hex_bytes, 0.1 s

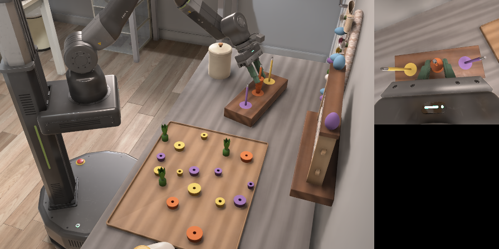R 269 818 1252, 45 82 -36, -62 0 -79, 31. Base. Camera 934, -1 64 77, 100 1 0

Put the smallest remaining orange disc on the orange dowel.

80080080080080080085D800800800
